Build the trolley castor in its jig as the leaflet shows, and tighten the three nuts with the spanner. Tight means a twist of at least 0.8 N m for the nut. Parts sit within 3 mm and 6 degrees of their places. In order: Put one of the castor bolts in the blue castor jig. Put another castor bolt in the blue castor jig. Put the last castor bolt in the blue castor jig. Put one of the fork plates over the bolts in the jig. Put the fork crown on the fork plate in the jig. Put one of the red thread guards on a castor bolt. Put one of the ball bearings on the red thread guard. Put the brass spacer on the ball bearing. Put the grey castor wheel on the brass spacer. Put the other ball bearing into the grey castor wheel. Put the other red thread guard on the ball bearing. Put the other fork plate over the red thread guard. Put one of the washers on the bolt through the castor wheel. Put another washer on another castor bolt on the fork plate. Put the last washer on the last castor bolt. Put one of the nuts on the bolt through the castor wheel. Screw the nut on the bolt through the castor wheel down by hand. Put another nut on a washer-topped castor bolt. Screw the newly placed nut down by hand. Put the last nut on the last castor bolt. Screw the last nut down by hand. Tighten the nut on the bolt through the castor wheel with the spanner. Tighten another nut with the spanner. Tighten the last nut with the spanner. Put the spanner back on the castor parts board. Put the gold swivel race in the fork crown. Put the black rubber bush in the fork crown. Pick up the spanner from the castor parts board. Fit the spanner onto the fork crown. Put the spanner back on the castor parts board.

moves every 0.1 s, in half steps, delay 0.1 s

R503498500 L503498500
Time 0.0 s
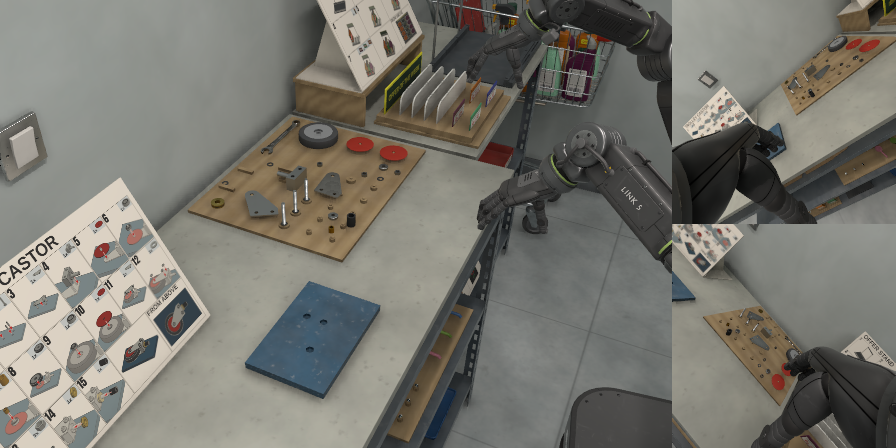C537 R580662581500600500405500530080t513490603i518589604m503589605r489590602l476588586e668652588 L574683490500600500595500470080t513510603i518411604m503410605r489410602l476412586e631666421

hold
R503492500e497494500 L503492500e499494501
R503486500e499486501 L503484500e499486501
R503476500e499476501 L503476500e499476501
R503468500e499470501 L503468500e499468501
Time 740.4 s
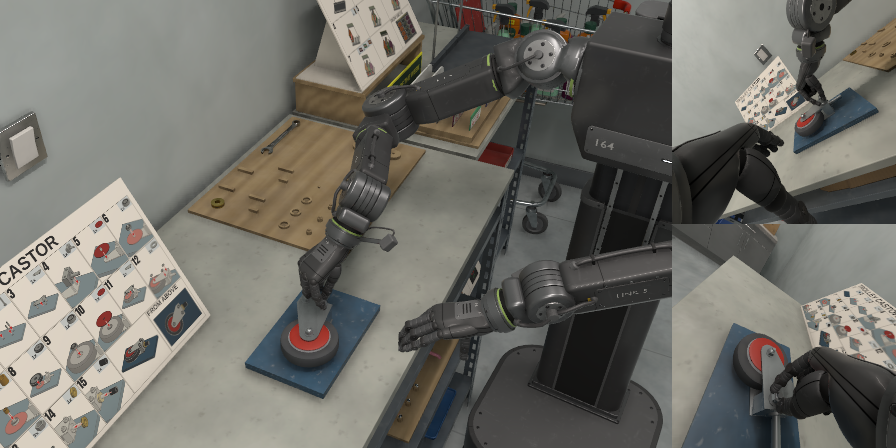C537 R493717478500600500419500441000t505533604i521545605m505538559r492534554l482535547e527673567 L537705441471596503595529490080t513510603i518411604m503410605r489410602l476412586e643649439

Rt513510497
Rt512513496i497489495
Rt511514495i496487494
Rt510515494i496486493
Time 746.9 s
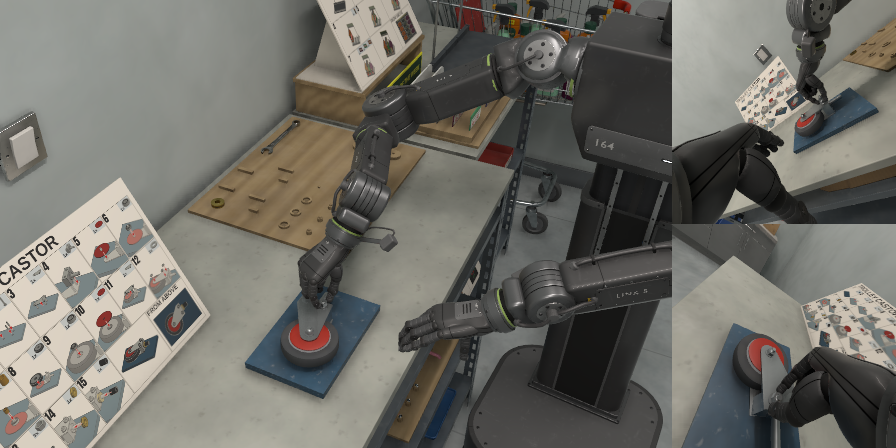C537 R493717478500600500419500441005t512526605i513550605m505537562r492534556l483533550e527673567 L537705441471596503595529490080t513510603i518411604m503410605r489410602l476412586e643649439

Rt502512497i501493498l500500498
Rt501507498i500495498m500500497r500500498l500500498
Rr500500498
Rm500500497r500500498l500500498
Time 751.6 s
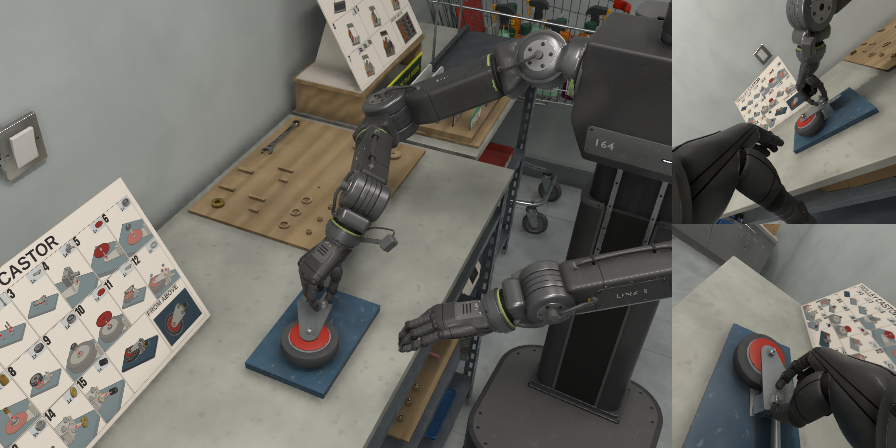C537 R493717478500600500419500441008t507525605i519554606m506538558r491534552l482534546e527673567 L537705441471596503595529490080t513510603i518411604m503410605r489410602l476412586e643649439

Rt504510499i498491498
Rt511513498i494486496
Rt512514497i494486495
Rt513508498i496491496
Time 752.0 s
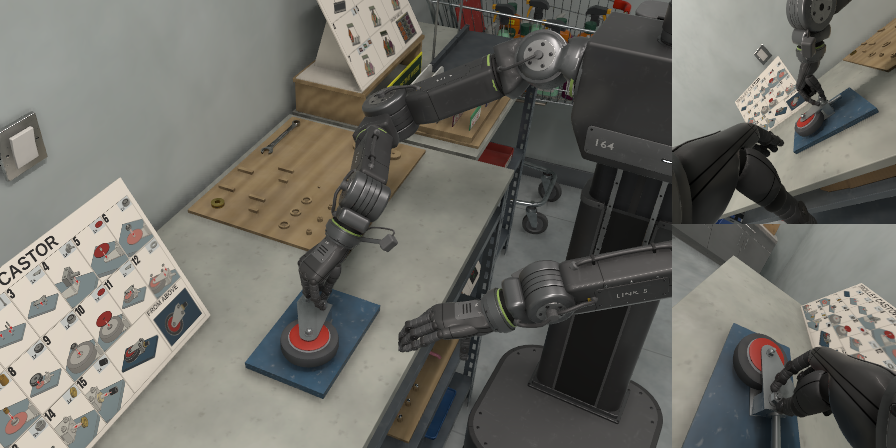C537 R493717478500600500419500441000t504533605i522546605m506538558r491534552l482534546e527673567 L537705441471596503595529490080t513510603i518411604m503410605r489410602l476412586e643649439

Rt513509498i496491496
Rt513510497
Rt511512496i496489495
Rt511514494i497488494
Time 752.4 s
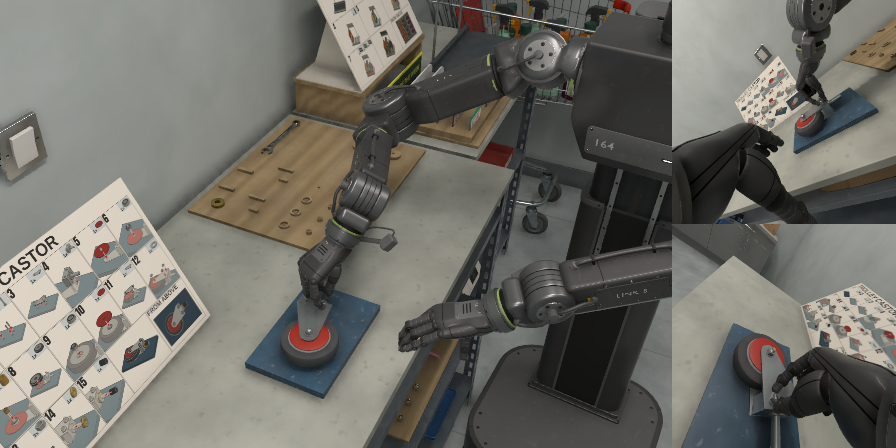C537 R493717478500600500419500441000t508531605i519547605m506538558r491534552l482534546e527673567 L537705441471596503595529490080t513510603i518411604m503410605r489410602l476412586e643649439

Rt510515494
Rt509517493
Ri499486494
hold
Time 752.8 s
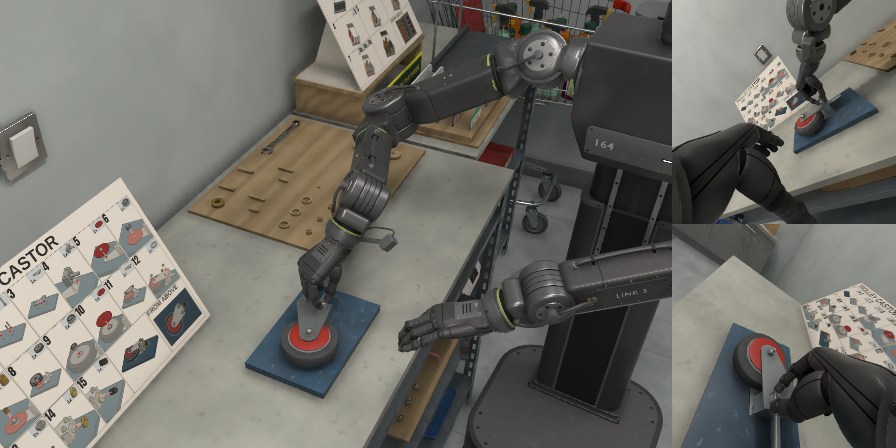C537 R493717478500600500419500441001t512529605i516549605m506538558r491534552l482534546e527673567 L537705441471596503595529490080t513510603i518411604m503410605r489410602l476412586e643649439

Rt501498499i497503500
Rt499496499i499506500
Ri500506500
Rt495498500i504503500
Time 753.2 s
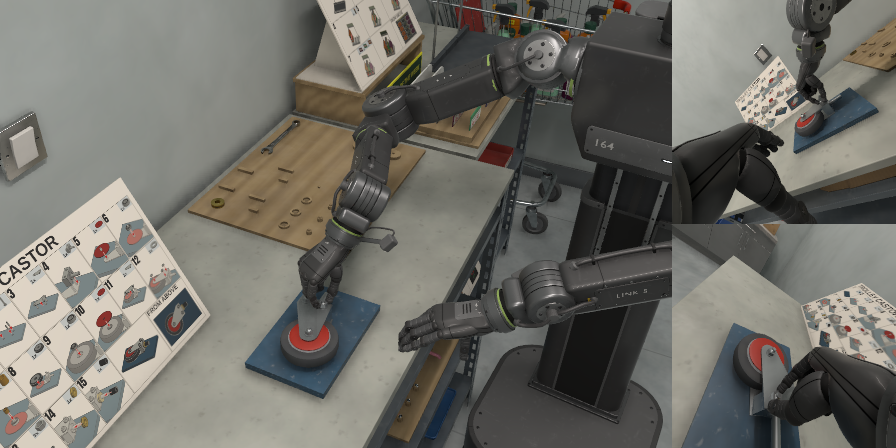C537 R493717478500600500419500441005t514527604i513552605m506538558r491534552l482534546e527673567 L537705441471596503595529490080t513510603i518411604m503410605r489410602l476412586e643649439

Rt491501500i509499500
Rt489505500i510495500
Rt492506500i507494500
Rt500509500i501492499
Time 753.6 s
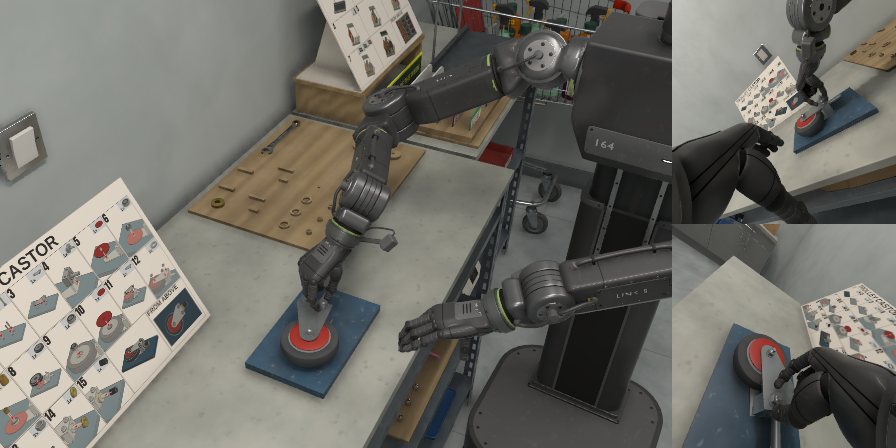C537 R493717478500600500419500441006t505526604i521553605m506538558r491534552l482534546e527673567 L537705441471596503595529490080t513510603i518411604m503410605r489410602l476412586e643649439

Rt508512499i495488497
Rt512514497i493486495
Rt513509498i495491496
Ri497491497
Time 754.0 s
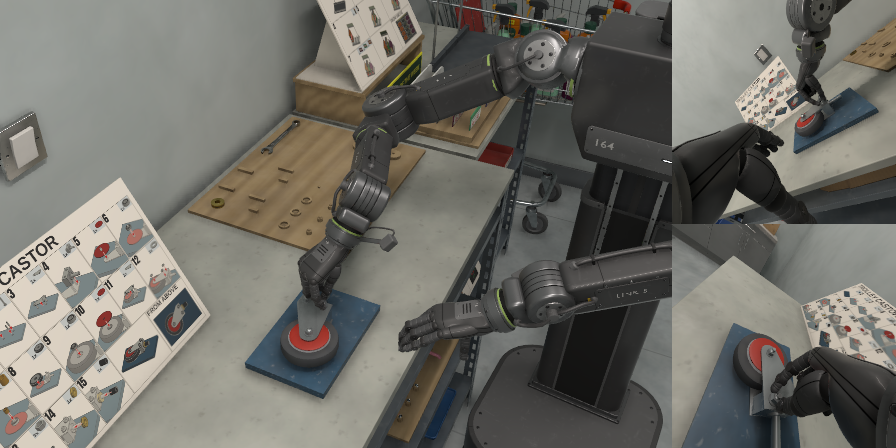C537 R493717478500600500419500441000t504533605i521546605m506538558r491534552l482534546e527673567 L537705441471596503595529490080t513510603i518411604m503410605r489410602l476412586e643649439

Rt513510497i498491496
Rt512512496
Rt511513495i497488494
Rt510515494i497487494
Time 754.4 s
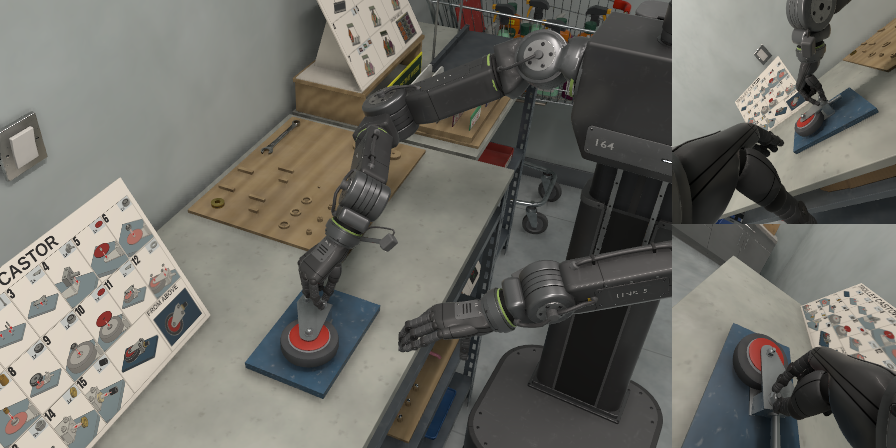C537 R493716478500600500419500441000t508531605i519548605m506538558r491534552l482534546e527673567 L537705441471596503595529490080t513510603i518411604m503410605r489410602l476412586e643649439

hold
Rt508517493i498486494
hold
Rt503499499i497502500
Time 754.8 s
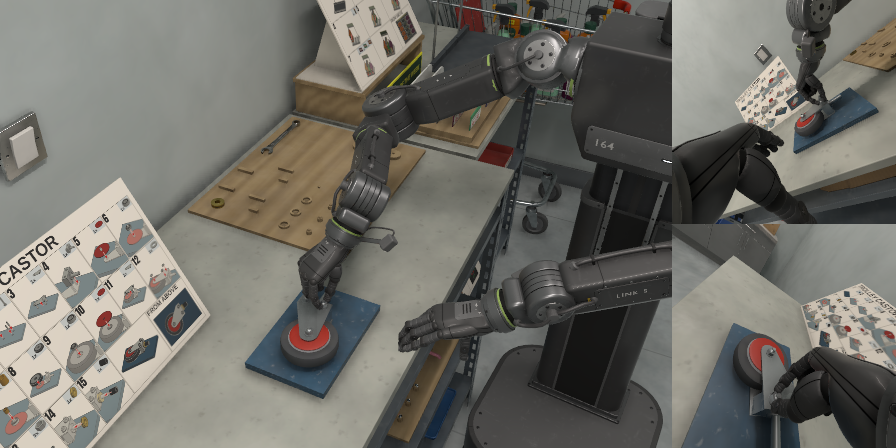C537 R493717478500600500419500441001t510529605i516548605m506538558r491534552l482534546e527673567 L537705441471596503595529490080t513510603i518411604m503410605r489410602l476412586e643649439

Rt502497499i499505500
Rt501496500i500506500
Rt498498500i503504500
Rt493500500i507501500
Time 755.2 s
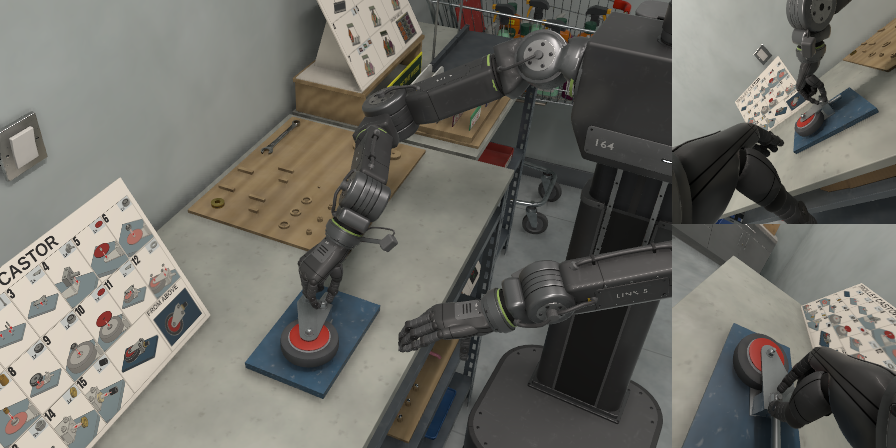C537 R493717478500600500419500441007t513526604i513553605m506538558r491534552l482534546e527673567 L537705441471596503595529490080t513510603i518411604m503410605r489410602l476412586e643649439

Rt489504500i509497500
Rt490506500i509495500
Rt497507500i504493500
Rt505511499i497489498
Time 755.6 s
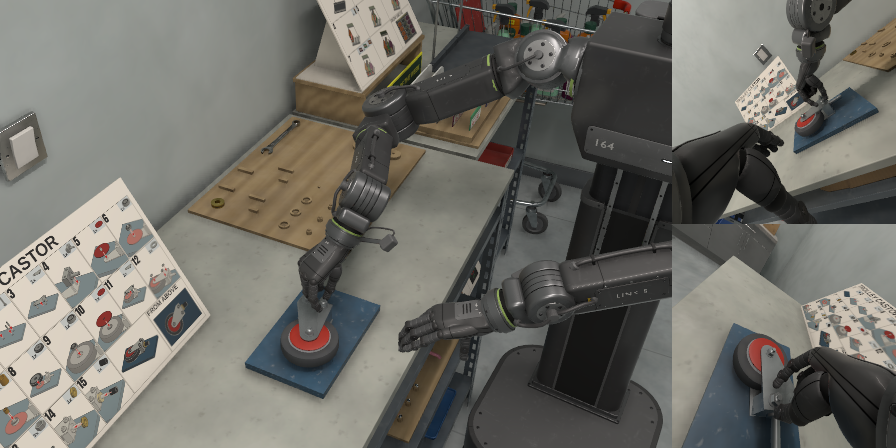C537 R493717478500600500419500441005t503528605i523552605m506538558r491534552l482534546e527673567 L537705441471596503595529490080t513510603i518411604m503410605r489410602l476412586e643649439

Rt511514497i493485495
Rt514509498i495489496
Rt513508498i496491496
Rt512509498
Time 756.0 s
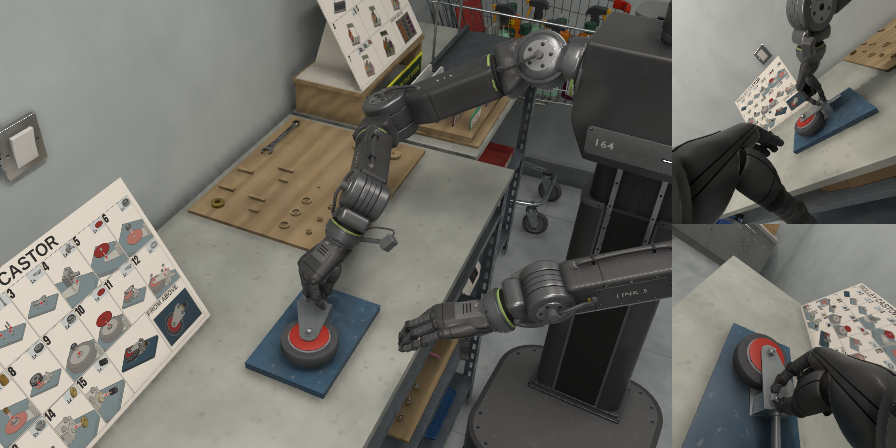C537 R493717478500600500419500441000t505533604i521545605m506538558r491534552l482534546e527673567 L537705441471596503595529490080t513510603i518411604m503410605r489410602l476412586e643649439

Rt511511497i495490495
Rt511513495i496489494
Rt511514494i497488494
Rt510516493
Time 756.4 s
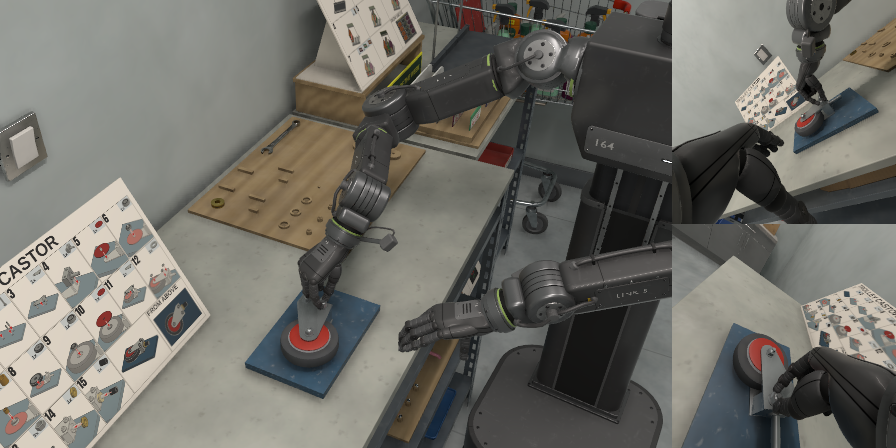C537 R493717478500600500419500441001t508530605i517548605m506538558r491534552l482534546e527673567 L537705441471596503595529490080t513510603i518411604m503410605r489410602l476412586e643649439

Ri499486494
Rt507517493
Rt501500499i499501500
Rt499498500i500504501
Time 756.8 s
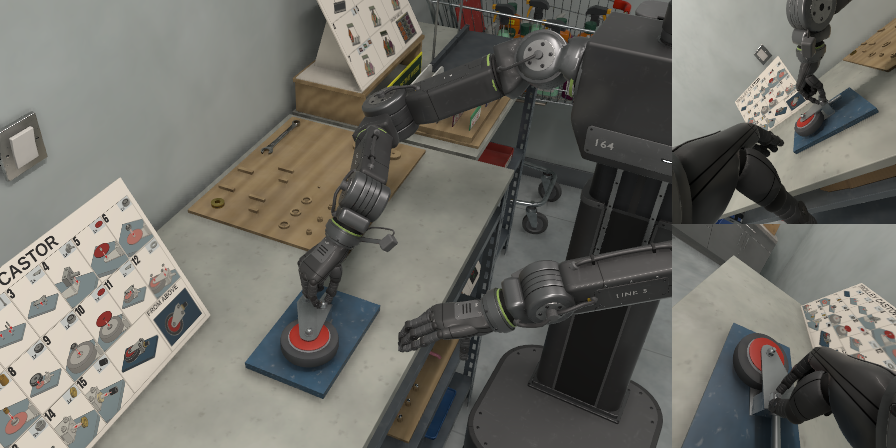C537 R493717478500600500419500441002t515529605i513549605m506538558r491534552l482534546e527673567 L537705441471596503595529490080t513510603i518411604m503410605r489410602l476412586e643649439

Rt499496500i499506500
Rt498497500i501504500
Rt494499500i505502500
Rt490502500i509498500
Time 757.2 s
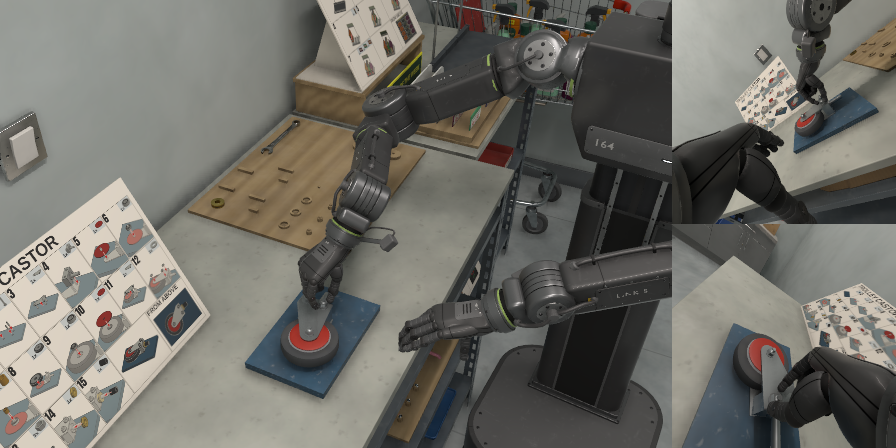C537 R493717478500600500419500441008t513525605i513554605m506538558r491534552l482534546e527673567 L537705441471596503595529490080t513510603i518411604m503410605r489410602l476412586e643649439

Rt490505500i510495500
Rt494507500i506494500
Rt502510499i500491498
Rt509513498i494487496
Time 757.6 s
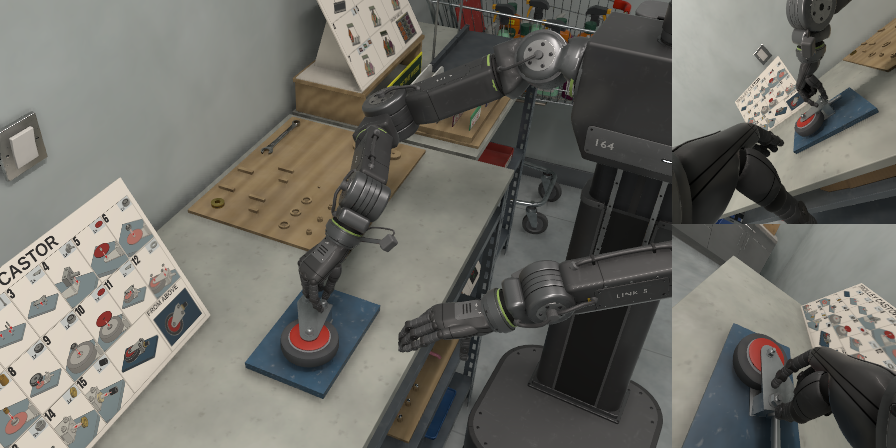C537 R493717478500600500419500441003t502528605i524550606m506538558r491534552l482534546e527673567 L537705441471596503595529490080t513510603i518411604m503410605r489410602l476412586e643649439

Rt512514497i493485495
Rt513508498i496491496
Rt513509498i497491496
Rt513510497
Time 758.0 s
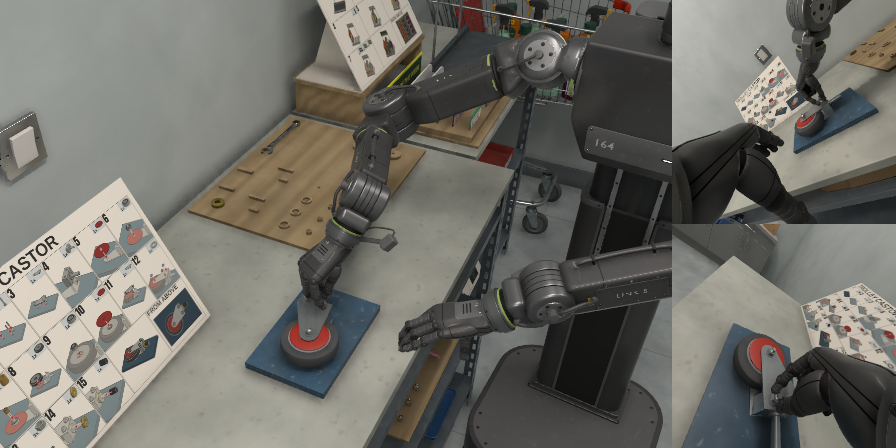C537 R493717478500600500419500441000t505532605i520545605m506538558r491534552l482534546e527673567 L537705441471596503595529490080t513510603i518411604m503410605r489410602l476412586e643649439

Rt512512496i496489495
Rt511513494
Rt510515494i496488494
hold
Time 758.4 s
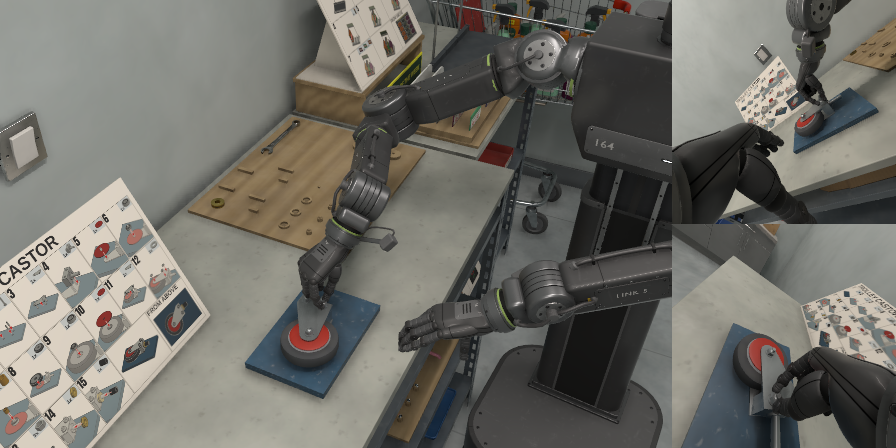C537 R493717478500600500419500441000t508530605i519547605m506538558r491534552l482534546e527673567 L537705441471596503595529490080t513510603i518411604m503410605r489410602l476412586e643649439

Rt509517494
hold
Rt501499499i499503500
Rt500496499i499506500
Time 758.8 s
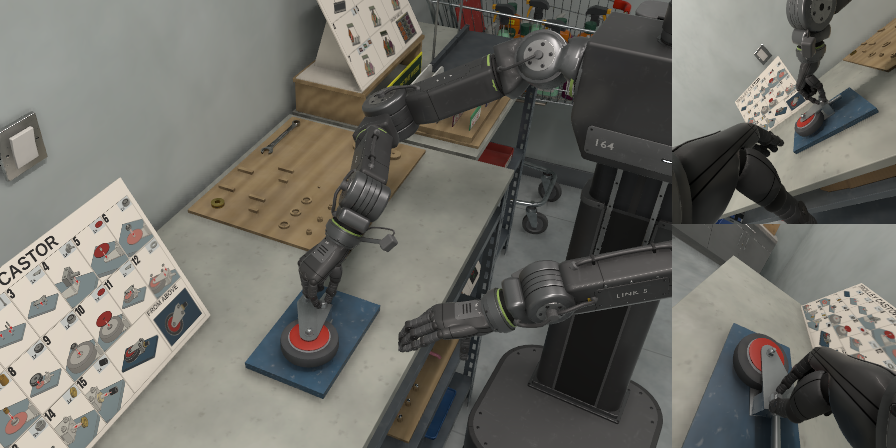C537 R493717478500600500419500441002t513529605i514549605m506538558r491534552l482534546e527673567 L537705441471596503595529490080t513510603i518411604m503410605r489410602l476412586e643649439

hold
Rt496498500i503503500
Rt492501500i508500500
Rt489504500i510496500
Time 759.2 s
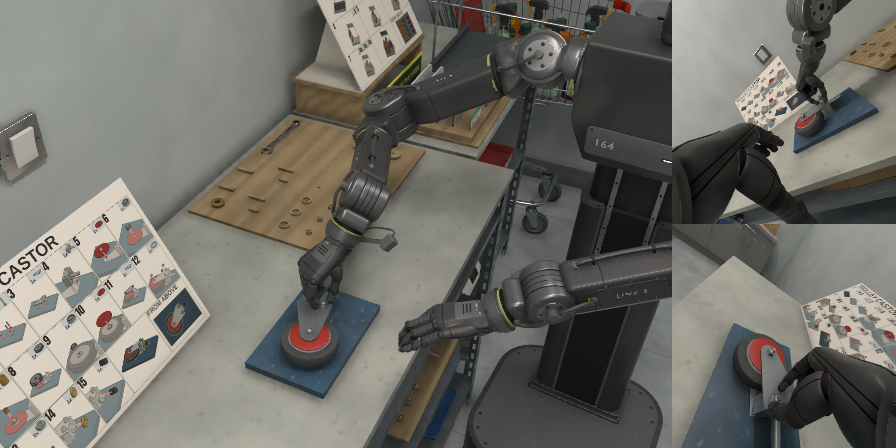C537 R493717478500600500419500441008t512525604i514554605m506538558r491534552l482534546e527673567 L537705441471596503595529490080t513510603i518411604m503410605r489410602l476412586e643649439

Rt491506500i509495500
Rt498508500i502493500
Rt507512499i496489498
Rt512514497i493485495
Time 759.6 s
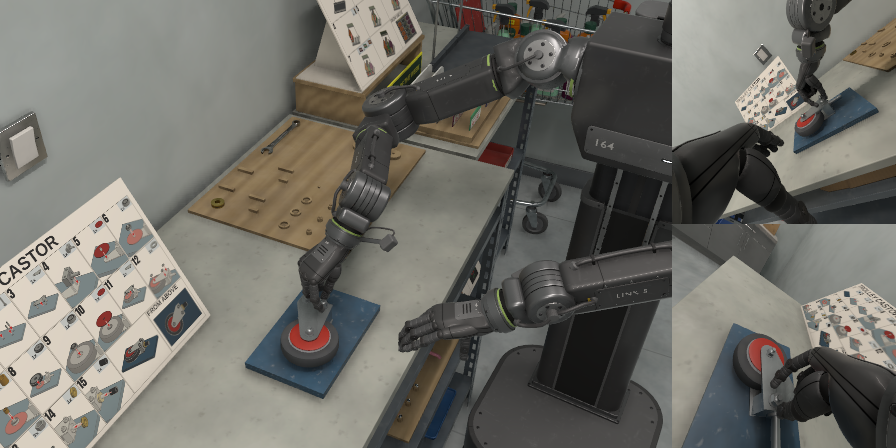C537 R493717478500600500419500441001t502530605i524549605m506538558r491534552l482534546e527673567 L537705441471596503595529490080t513510603i518411604m503410605r489410602l476412586e643649439

Rt513509498i495490496
Rt513508498
hold
Rt512512496i497490495
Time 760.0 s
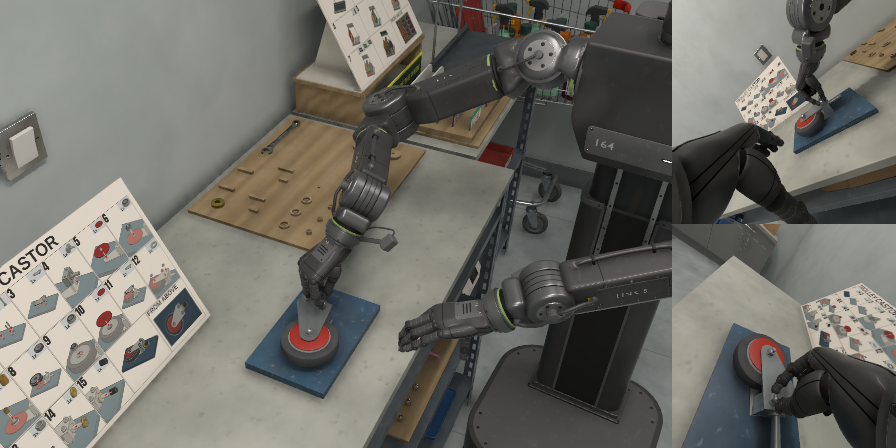C537 R493717478500600500419500441000t506531605i520546605m506538558r491534552l482534546e527673567 L537705441471596503595529490080t513510603i518411604m503410605r489410602l476412586e643649439

Rt511514495i497489495
Rt510515494i497488494
Ri498487494
Rt509517493i499486494
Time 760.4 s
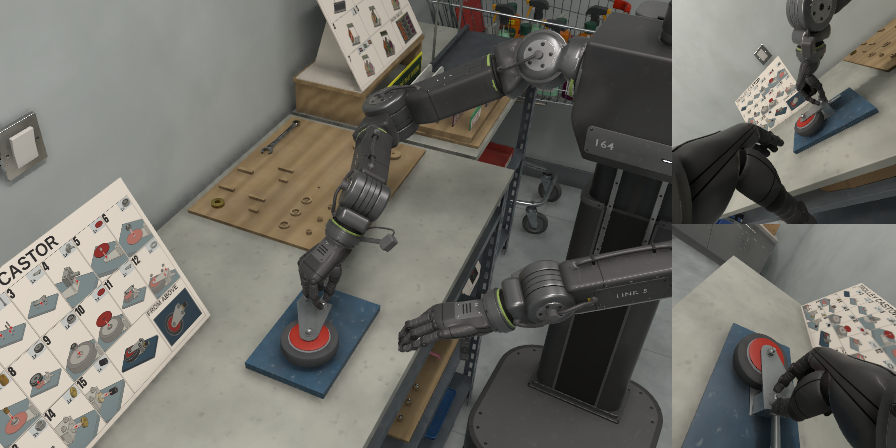C537 R493717478500600500419500441001t509530605i517548605m506538558r491534552l482534546e527673567 L537705441471596503595529490080t513510603i518411604m503410605r489410602l476412586e643649439

hold
Rt502500499i499502500
Rt500497499i500505500
Rt499496500i499506500
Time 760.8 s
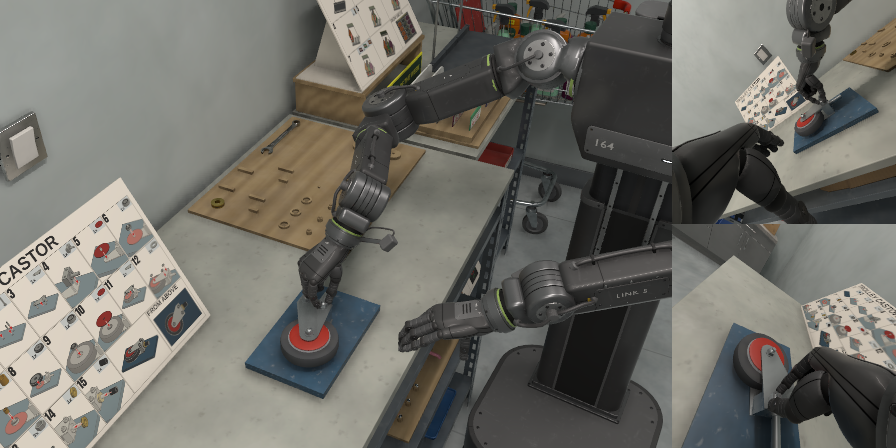C537 R493717478500600500419500441003t514528605i513550605m506538558r491534552l482534546e527673567 L537705441471596503595529490080t513510603i518411604m503410605r489410602l476412586e643649439

Rt497497500i501504500
Rt493500500i506501500
Rt490503500i510497500
Rt490506500i510495500
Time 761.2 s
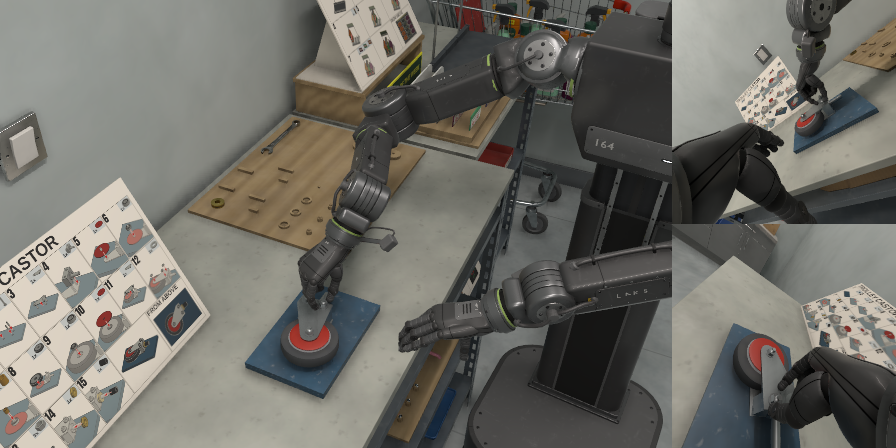C537 R493717478500600500419500441009t511525605i515555605m506538558r491534552l482534546e527673567 L537705441471596503595529490080t513510603i518411604m503410605r489410602l476412586e643649439

Rt495507500i505494500
Rt504510499i498490498
Rt511513498i494486496
Rt512514497i493486495
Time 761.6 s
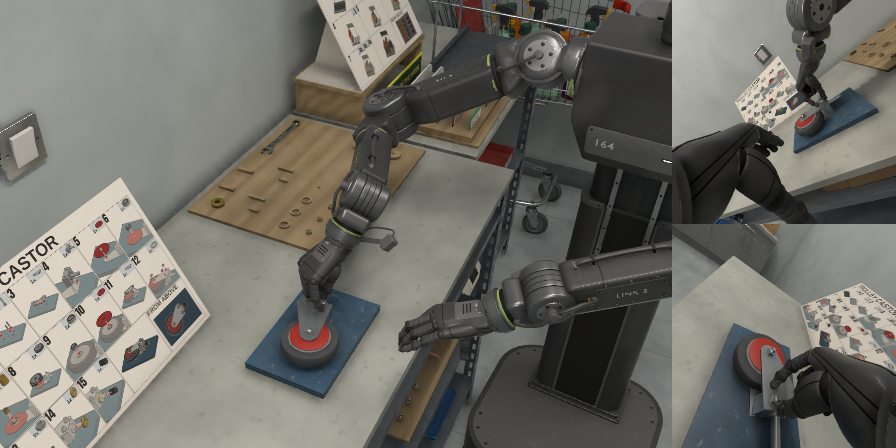C537 R493717478500600500419500441000t503532605i523547605m506538558r491534552l482534546e527673567 L537705441471596503595529490080t513510603i518411604m503410605r489410602l476412586e643649439

Rt512508498i495491496
Rt513509497
Rt513510497i499493497
R501506501t511510496i499492496
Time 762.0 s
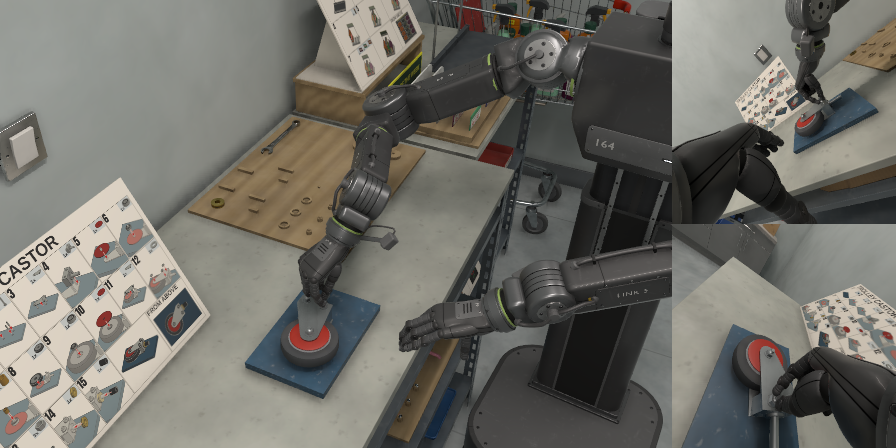C537 R493716478500600500419500441000t507534604i518545605m506538558r491534552l482534546e527673567 L537705441471596503595530490080t513510603i518411604m503410605r489410602l476412586e643649439

Rt510511495i498491495
Rt510512495i498490495
Ri498489495
Rt508511495
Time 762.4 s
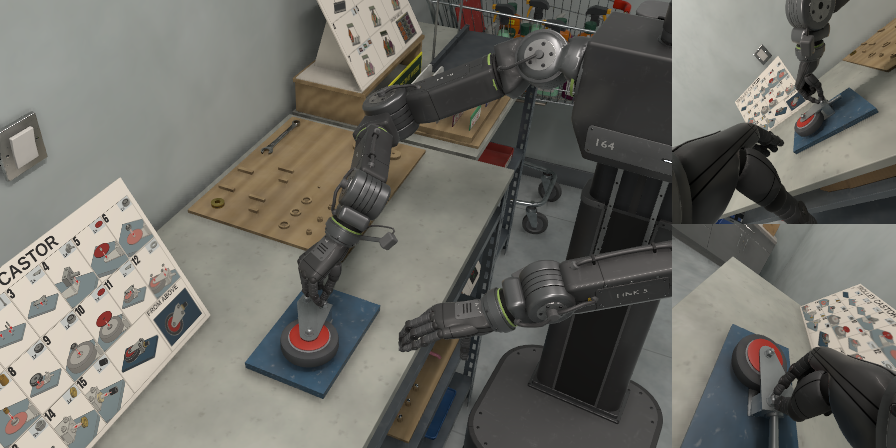C537 R493716479500600500419500441000t510535603i516545604m506538558r491534552l482534546e527673567 L537705441471596503595529490080t513510603i518411604m503410605r489410602l476412586e643649439

hold
R504506499t502493501i499507501
Rt502490501i499510501
Rt501490501
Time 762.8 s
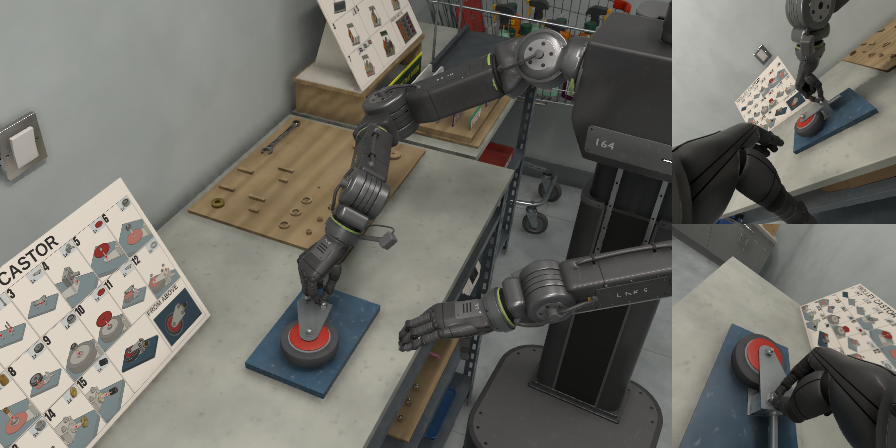C537 R493716479500600500419500441000t512534603i514545604m506538558r491534552l482534546e527673567 L537705441471596503595529490080t513510603i518411604m503410605r489410602l476412586e643649439

Rt497493501i503506501
Rt493497502i508500501
Rt490502501i510496500
Rt493506500i507494500
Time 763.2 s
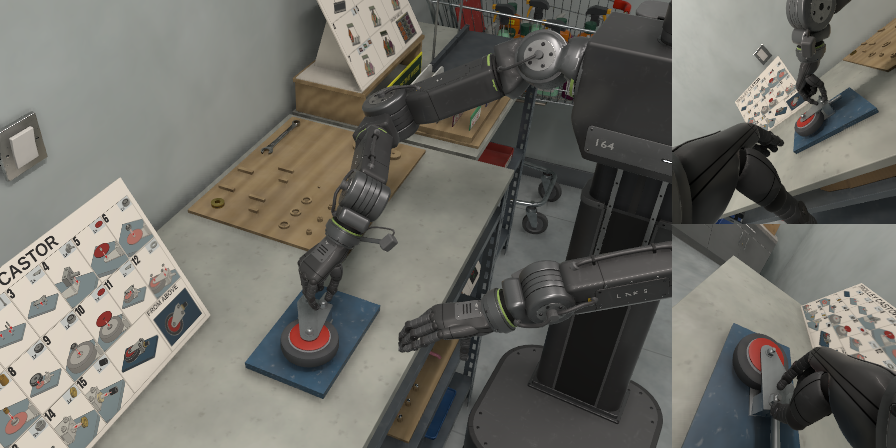C537 R493717478500600500419500441008t508525604i517555605m506538558r491534552l482534546e527673567 L537705441471596503595529490080t513510603i518411604m503410605r489410602l476412586e643649439

Rt500509500i501492499
Rt508512499i495488497
Rt512514497i494485495
Rt513508498i496491497
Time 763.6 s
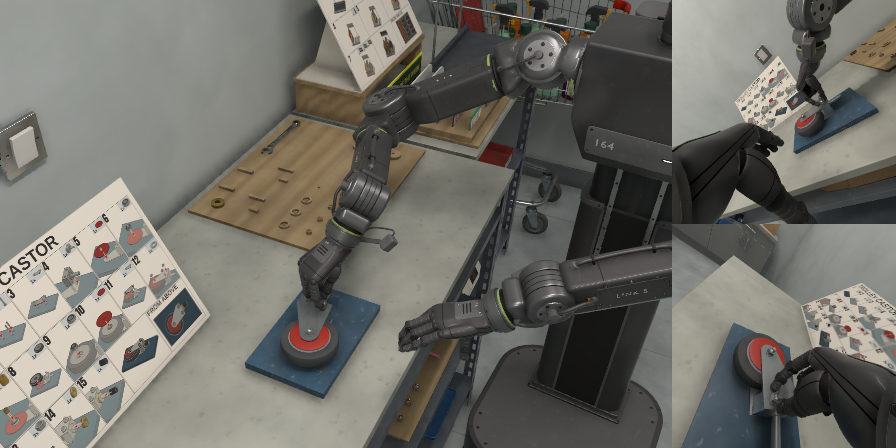C537 R493717478500600500419500441000t504533605i522546605m506538558r491534552l482534546e527673567 L537705441471596503595529490080t513510603i518411604m503410605r489410602l476412586e643649439

Rt513508498
Rt512509497i496490495
Rt512512496
Rt511513495i497488494
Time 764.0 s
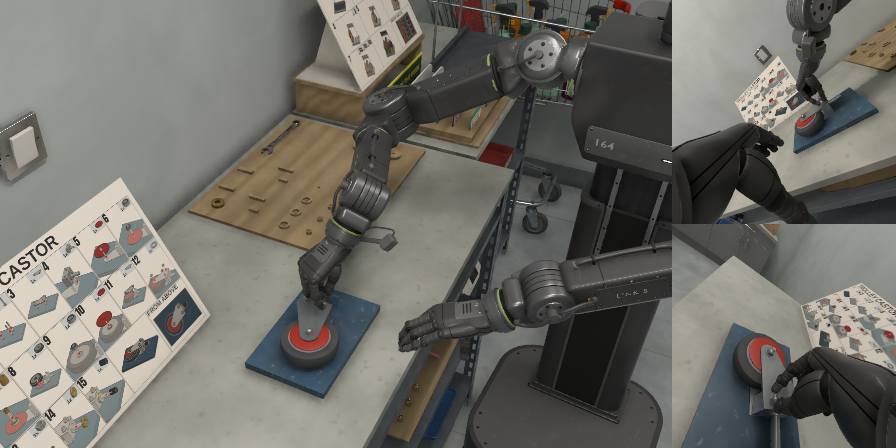C537 R493717478500600500419500441000t507531605i520547606m506538558r491534552l482534546e527673567 L537705441471596503595529490080t513510603i518411604m503410605r489410602l476412586e643649439

Rt510515494
Rt509516494i498487494
Rt508517493
hold
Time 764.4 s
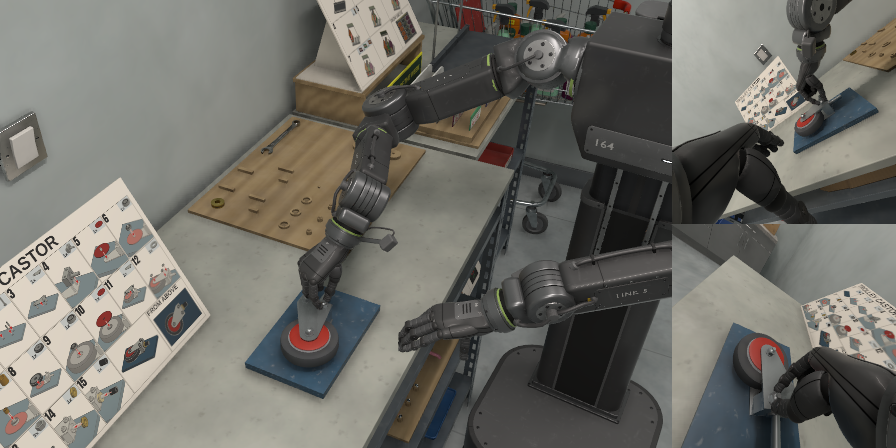C537 R493717478500600500419500441001t510529605i516548605m506538558r491534552l482534546e527673567 L537705441471596503595529490080t513510603i518411604m503410605r489410602l476412586e643649439

Rt502499499i498502500
Rt501496500i498505500
Rt501496500i499505500
Rt498498500i503504500
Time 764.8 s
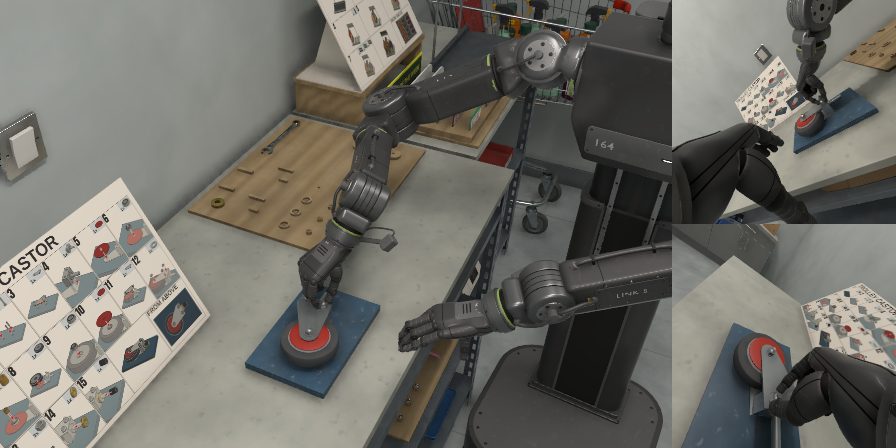C537 R493717478500600500419500441005t513527605i513551605m506538558r491534552l482534546e527673567 L537705441471596503595529490080t513510603i518411604m503410605r489410602l476412586e643649439

Rt493500500i507501500
Rt489504500i510497500
Rt490505500i509495500
Rt496507499i503493499
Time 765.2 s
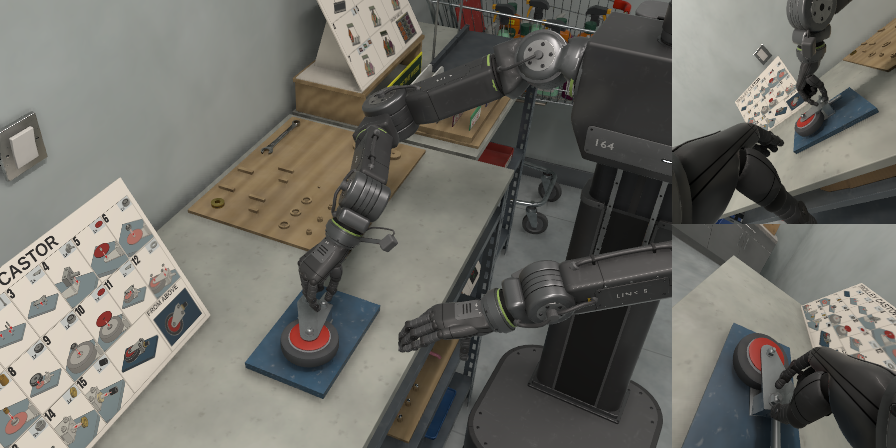C537 R493717478500600500419500441007t506526605i520554605m506538558r491534552l482534546e527673567 L537705441471596503595529490080t513510603i518411604m503410605r489410602l476412586e643649439

Rt506511499i497489498
Rt511514497i493486495
Rt514509499i495490497
Rt513508498
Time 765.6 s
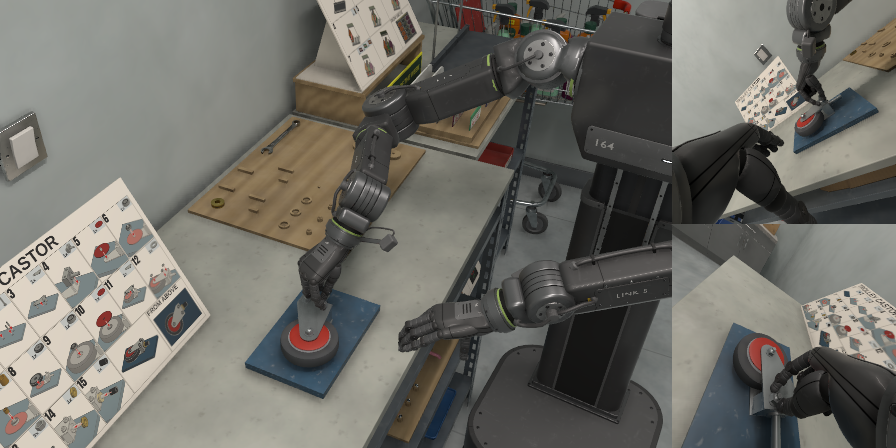C537 R493717478500600500419500441000t504533604i521545605m506538558r491534552l482534546e527673567 L537705441471596503595529490080t513510603i518411604m503410605r489410602l476412586e643649439

Rt513509498
Rt511509497i497492496
Rt510509496i497491495
Rt510511495
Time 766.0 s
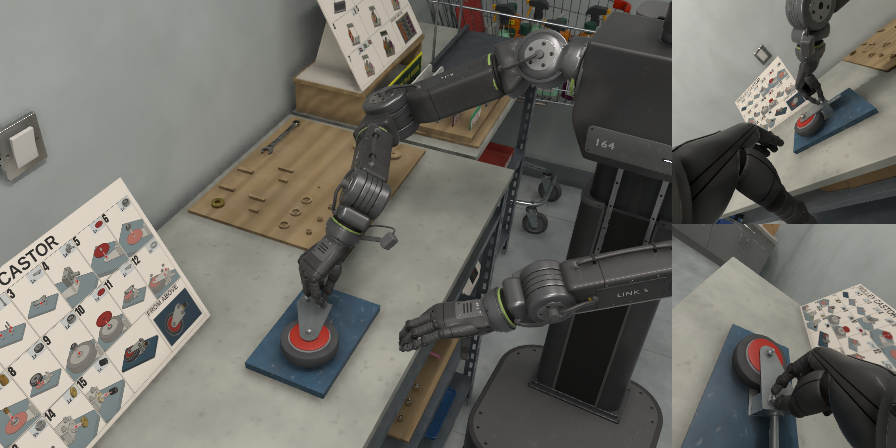C537 R493716479500600500419500441000t508534604i519544605m506538558r491534552l482534546e527673567 L537705441471596503595529490080t513510603i518411604m503410605r489410602l476412586e643649439

Ri498490495
Rt510513495i498489495
Ri498489495
Rt505496501i496505501
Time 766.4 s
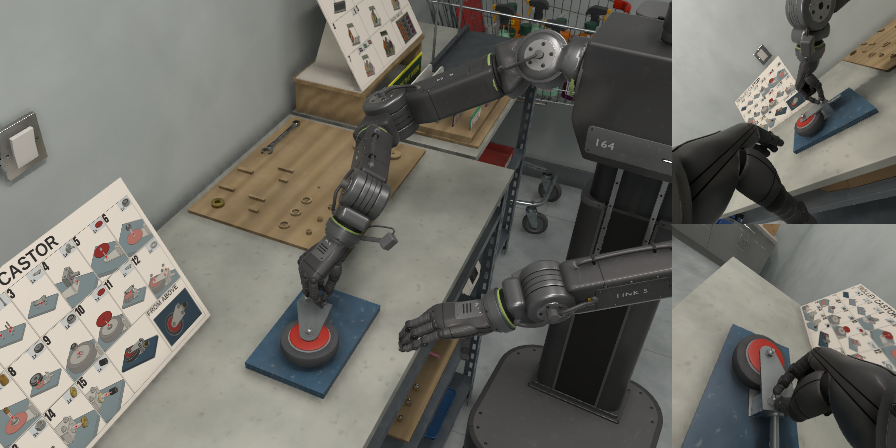C537 R493716478500600500419500441000t509534604i517545604m506538558r491534552l482534546e527673567 L537705441471596503595529490080t513510603i518411604m503410605r489410602l476412586e643649439

Rt504492501i497507501
Rt504490501i498510501
Rt501493500i500509501
Rt495497500i504506501
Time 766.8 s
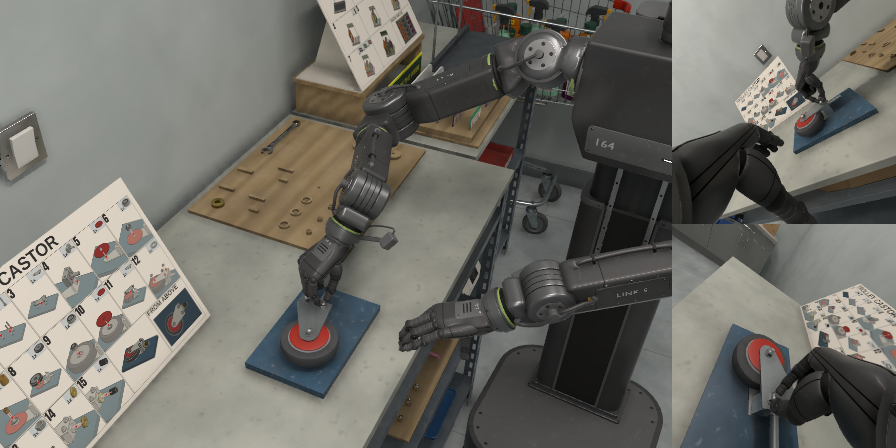C537 R493716479500600500419500441003t513528604i514548604m506538558r491534552l482534546e527673567 L537705441471596503595529490080t513510603i518411604m503410605r489410602l476412586e643649439

Rt490502500i509499500
Rt489505500i510495500
R504496502t494507500i506494500
Rt502509500i499491499
